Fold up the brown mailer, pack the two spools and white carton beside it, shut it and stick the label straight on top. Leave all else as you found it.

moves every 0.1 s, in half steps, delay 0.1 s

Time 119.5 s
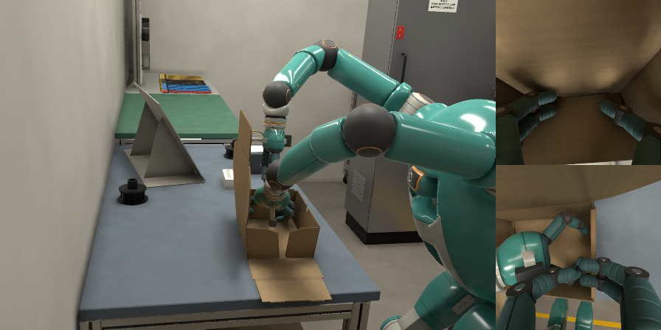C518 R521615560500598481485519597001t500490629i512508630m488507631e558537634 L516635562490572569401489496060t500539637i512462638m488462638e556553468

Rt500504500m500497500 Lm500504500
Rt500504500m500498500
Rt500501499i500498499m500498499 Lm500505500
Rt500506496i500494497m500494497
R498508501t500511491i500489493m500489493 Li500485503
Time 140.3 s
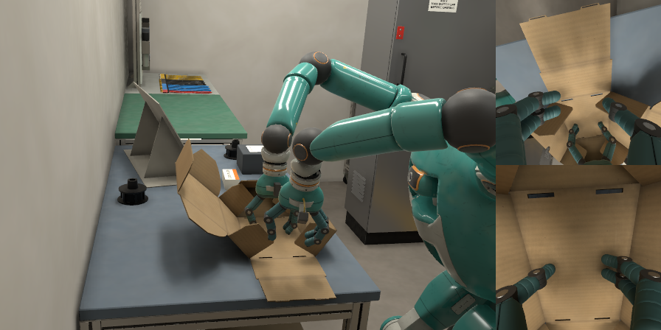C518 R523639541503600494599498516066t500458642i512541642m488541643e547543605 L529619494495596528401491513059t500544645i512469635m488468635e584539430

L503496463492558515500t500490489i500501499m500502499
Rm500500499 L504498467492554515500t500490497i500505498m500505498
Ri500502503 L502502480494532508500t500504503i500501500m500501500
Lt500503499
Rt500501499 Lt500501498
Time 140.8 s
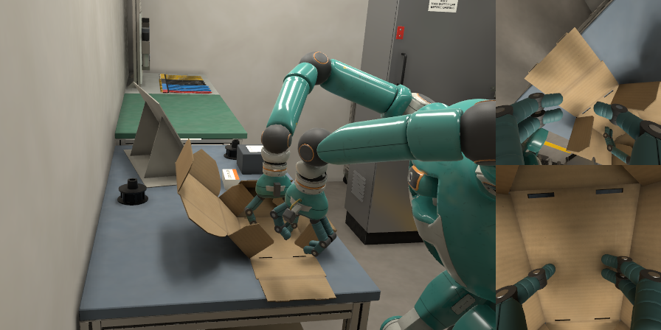C518 R523639541503600495599498516066t500458642i512541642m488541643e547543605 L530618486495597524420482557039t500529632i512473630m488473630e588542425

R498502501500500500500 L497502499500500500500t500496497i500503499m500503499
Lt500489497i500508497m500509497
Rt500499500 Lt500485495i500513495m500513495
Lt500485493
Li500506498
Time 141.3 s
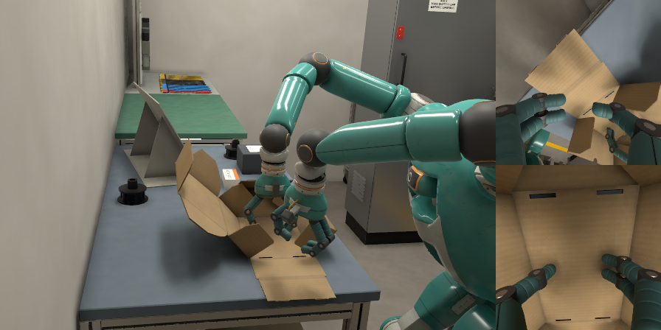C518 R522639541504600495599497516065t500459641i512542644m488541642e547543604 L530619485495597524420482557033t500526629i512476629m488476629e588542425

Ri500501500 Lt500510503i500490504m500490504
R502514499497500503500 L499500496499510503500t500515505i500487504m500487504
R502524499496500506500 L498498488497524505500i500488504m500488504
R504526499 L501502477495538510500t500507502
R502526499497500503500 L504510467494550513500
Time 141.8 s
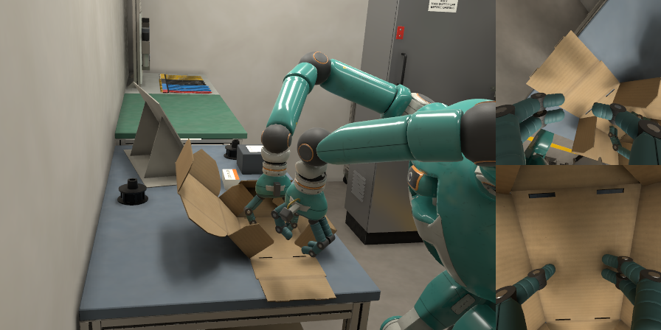C518 R522639541502600494599499517066t500458641i512542642m488541642e547543605 L530618485495597523426481564038t500528629i512473630m488473630e588542425

L508514466492556515500
Rm500500501 L507516468493558517500
L507522470492558515500e520512483
L508526472492558515500e517506488
Rt500500501 L507528475492558515500
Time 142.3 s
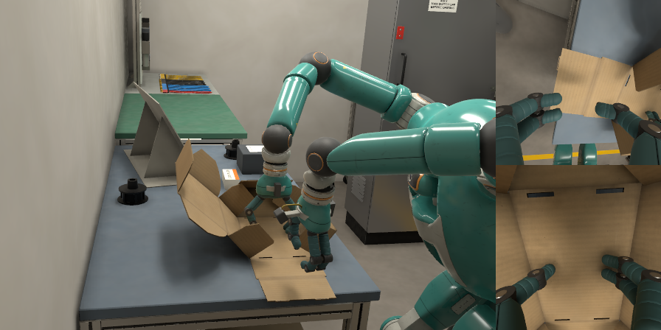C518 R523639541502600494599499517066t500458641i512541641m488541642e547543605 L532621477492598520465478591042t500531630i512471631m488471631e594546420

Ri500502504 L507526477493558517500
L505518484495540512500
L501508491497516505500
Ri500502504
hold
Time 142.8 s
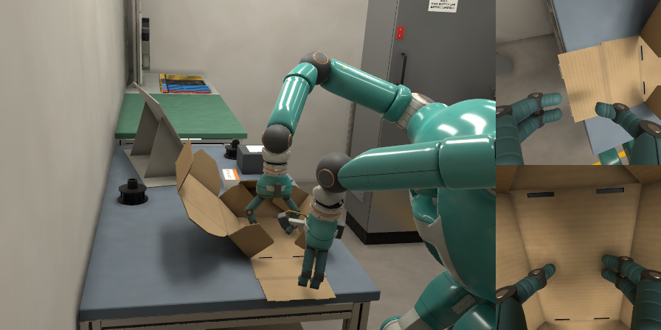C518 R523639541502600494599499517066t500458642i512541642m488541643e547543605 L534627471488597519512483598042t500531630i512471631m488471631e598548417

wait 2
L496502501
Ri500503504 L494502500
L496502499
hold
Rt500499500
Ri500503505
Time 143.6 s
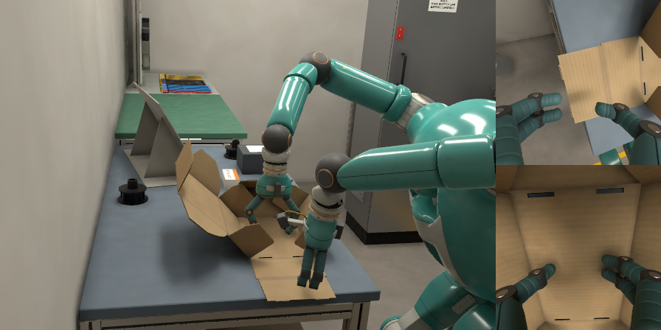C518 R523639541502600494599499517066t500458642i512541642m488541643e547543605 L534627471488598519512483598042t500531630i512471631m488471631e597548417

L496498499504496494500t500504502i500495503m500495503
L492484502514482479500t500507508i500487514m500487514
L489470506524468465500t500517514i500484514m500484514
Ri500504504 L490464507528462462500t500523513i500475511m500475511
L490464507530460461500t500528508i500478505m500477505
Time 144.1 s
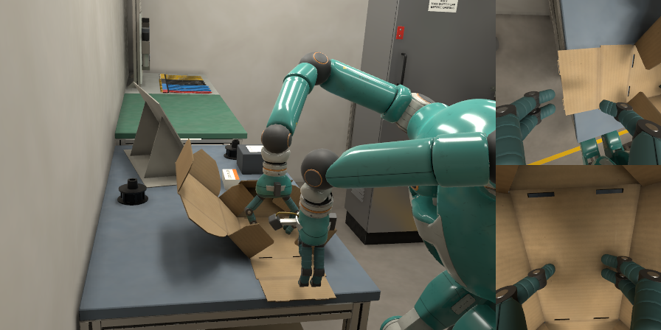C518 R523639541503600494599498517066t500458642i512541643m488541643e547543605 L533622472501595530491470595068t500542640i512457644m488457643e595548418

L490464507529460459500t500525503i500474502m500474502
L488466508529462459500t500518500
L487470512529462459500t500510499
Ri500505504 L486472515530460461500e482508508
Rt500501500 L483476520530462461500e483510507
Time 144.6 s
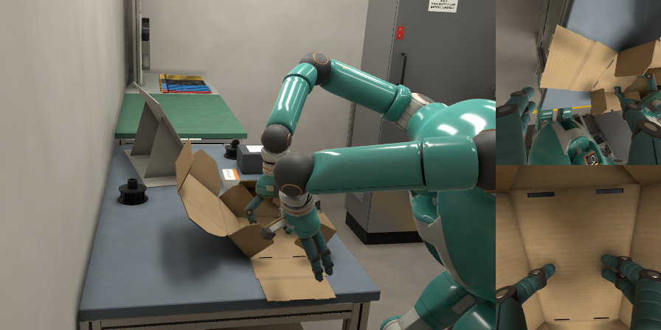C518 R523639541503600494598498517066t500457642i512541643m488541643e547543605 L531612476519579559445459573126t500573646i512427647m488427647e590550420

L483480524530462461500e485514505
L482488529530462461500
L481494531530460461500
Ri500505503 L481498531529460459500
L479502532529462459500
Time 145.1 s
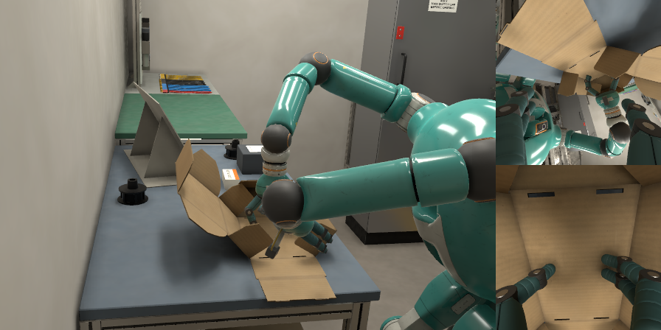C518 R523639541503600494598498517066t500458642i512541643m488541643e547543605 L527607483518555582414469540126t500574645i512427647m488427647e587554421

L479504534530462461500
Ri500505503 L481506533528460462500
Rt500499500 L481506533528460462500
L481504533528462464500e506514494
L481504533524468469500
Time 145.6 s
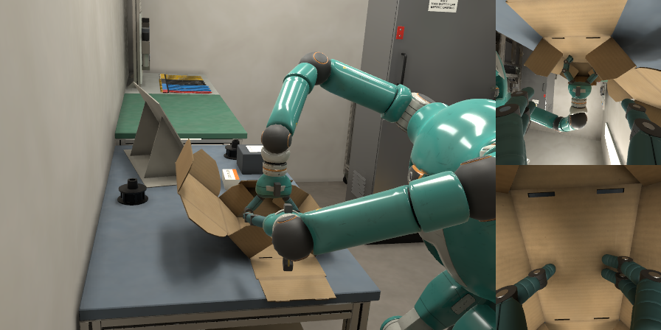C518 R523639541503600494598498517066t500458642i512541642m488541643e547543605 L521607494498524597400504497126t500574645i512427647m488427647e587561419

L479504534516478478500
L479502534509488489500
Ri500505504 L478502536
Rt500499499m500500499 L478502536
L480502529
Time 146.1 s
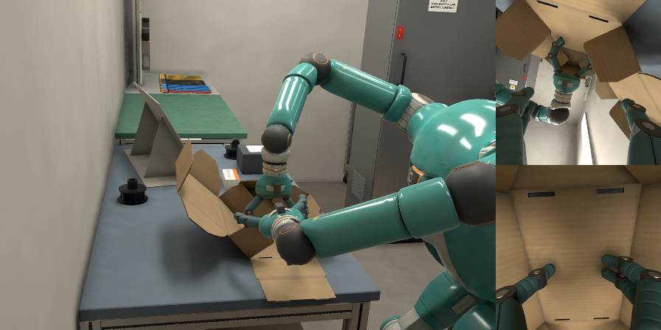C518 R523639541503600494598498517066t500458642i512541642m488541643e547543605 L516607503487515598403519484126t500574645i512427647m488427647e585563420

L488502516
hold
Rt500501501
Rm500500501
L496506499501500497500
L489520497503500489500
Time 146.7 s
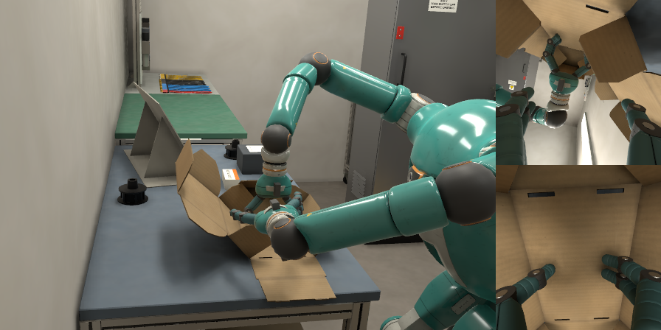C518 R523639541503600494598498517066t500458642i512541642m488541642e547543605 L514607507487515598403519484126t500574645i512427647m488427647e582564422

L484532497504500480500t500501500i500499500m500499500
L487536498504500473500
L498530501503500476500
L520514504501500491500
L538502509499500504500e524488482
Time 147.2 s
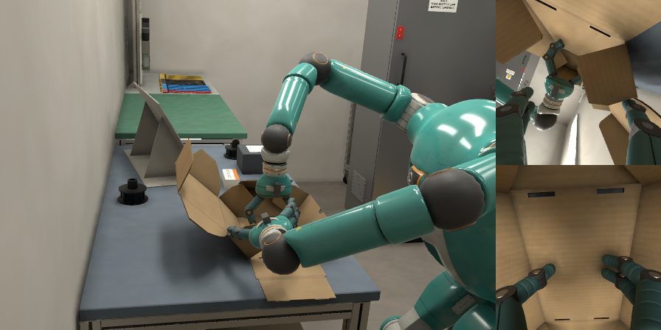C518 R523639541503600494599498517066t500458642i512541642m488541643e547543605 L513614507489514598408536485126t500575645i512426647m488426647e578568425

L548502512499500509500e526484481
L550508513498500507500e526492481
Ri500506504 L550514511497502505500t500498501
Rt500500499 L548518512499502503500
L545524511498502501500t500497501
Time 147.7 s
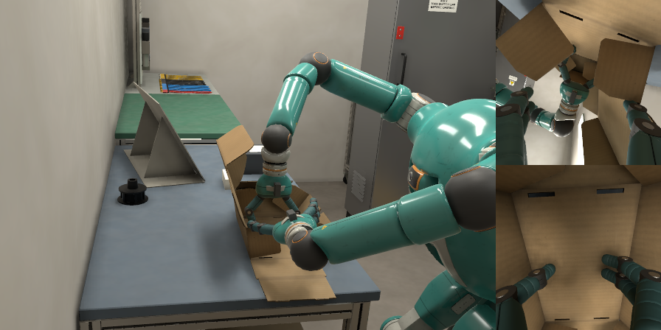C518 R523639541503600494598498517066t500458642i512541642m488541643e547543605 L525613510487514598405526484126t500577645i512426647m488426647e585565420

L543528509497500503500t500496502
L531532505496500514500
Rt500500501 L518532503496500520500i500501500m500501500
L504522501t500496501i500504501m500504501
L496514499
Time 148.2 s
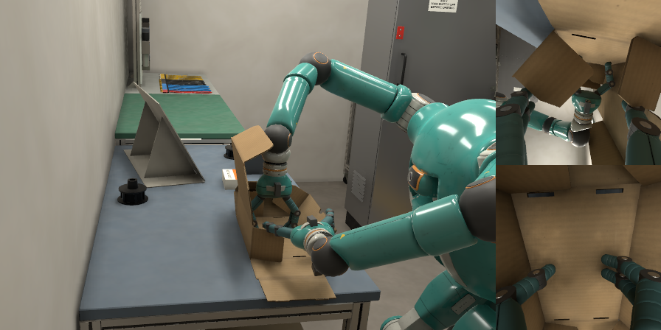C518 R523639541503600494598498517065t500458641i512540642m488541643e547543605 L533618512486515598402510484126t500575646i512427647m488427647e590568416

L493510498
Ri500507504 L493510498501500491500t500497501i500502501m500502501
Rt500499500 L491510499
Ri500508504 L491512499
L491512497500498494500
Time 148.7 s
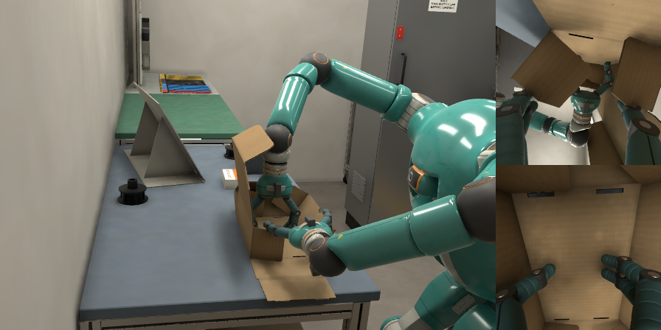C518 R523639541503600494599499517065t500458642i512540642m488541643e547543605 L532618512486514598402511484121t500568648i512429648m488430648e589568417

L491510497499498492500i500502500
L489512497
L487512498502500493500
L487512498502500493500t500502499
L487514498m500501500
